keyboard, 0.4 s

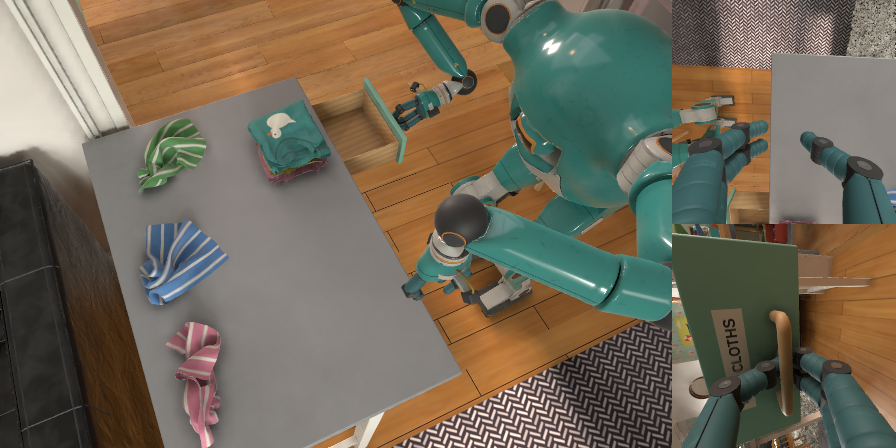R 173 1147 981, -87 31 -39, 28 95 12, 0, tips 0 -3 142, 12 1 144, -12 1 144. L 183 850 358, 1 100 0, -91 1 -41, 35, tips 0 27 145, 12 -25 146, -12 -25 147. Base. Camera 1740, 2 87 50, 100 -2 0

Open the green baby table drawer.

R> d6 w3 L> x1
